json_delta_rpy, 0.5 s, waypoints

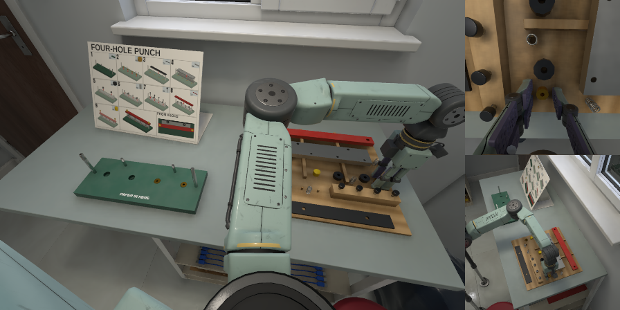R 733 -200 29, 0 0 -100, 96 29 0, 29. Base. Camera 228 35 505, 62 30 -73, 43 -90 0

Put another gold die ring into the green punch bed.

{"arm": {"position": {"x": 0.0, "y": 0.1, "z": -0.1}, "grip": 0.08}, "base": {"forward": -0.2, "left": 0.1, "turn_left": 0.0}}
